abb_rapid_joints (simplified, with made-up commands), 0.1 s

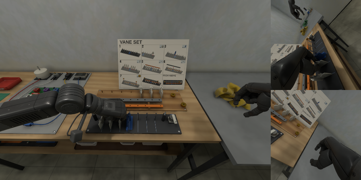R joints 149 93 -111 128 -97 83 -144, 399 -383 973, 0 -1 -100, 100 -1 0, 21, tips 15 21 124, 15 72 125, 6 43 74, -10 40 66, -21 39 59. L joints 90 52 -80 127 82 -51 -13, 422 66 865, 26 -8 -96, -9 99 -10, 0, tips 15 -37 124, 17 -53 125, 6 -45 62, -11 -43 56, -22 -42 51. Torso joints 178. Base. Head 0 32. Camera 168 -1 1266, 74 0 -67, 0 -100 0
T_ROB_R: MoveAbsJ [148.9,92.9,-111.5,127.6,-96.8,83.3,-144.3], v10, fine, tool0;
T_ROB_R: g_MoveTo 21.5;
T_ROB_R: Set_thumb [15.1,21.2,124.5];
T_ROB_R: Set_index [14.9,72.1,125.4];
T_ROB_R: Set_middle [6.2,43.2,73.6];
T_ROB_R: Set_ring [-10.1,40.2,66.1];
T_ROB_R: Set_little [-21.2,39.3,59.3];
T_ROB_L: MoveAbsJ [90.5,52.4,-79.8,126.8,82.0,-50.8,-13.4], v10, fine, tool0;
T_ROB_L: g_MoveTo 0.0;
T_ROB_L: Set_thumb [15.0,-36.7,124.1];
T_ROB_L: Set_index [16.6,-53.5,125.3];
T_ROB_L: Set_middle [6.2,-45.2,62.4];
T_ROB_L: Set_ring [-10.5,-43.3,55.8];
T_ROB_L: Set_little [-22.2,-41.9,51.2];
Set_torso [177.9];
Set_base [0.0,0.0,0.0];
Set_head [0.0,32.1];

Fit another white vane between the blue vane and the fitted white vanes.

T_ROB_R: g_MoveTo 21.3;
T_ROB_R: Set_thumb [15.3,20.8,124.5];
T_ROB_R: Set_index [14.8,71.7,125.4];
T_ROB_R: Set_middle [6.1,43.3,73.9];
T_ROB_R: Set_ring [-10.2,40.2,66.3];
T_ROB_R: Set_little [-21.0,38.8,59.3];
T_ROB_L: g_MoveTo 3.8;
T_ROB_L: Set_thumb [15.0,-31.7,124.1];
T_ROB_L: Set_index [15.6,-60.5,125.2];
T_ROB_L: Set_middle [6.2,-45.2,64.4];
T_ROB_L: Set_ring [-10.5,-42.3,56.8];
T_ROB_L: Set_little [-22.2,-40.9,52.2];
Set_base [-0.2,0.2,0.0];
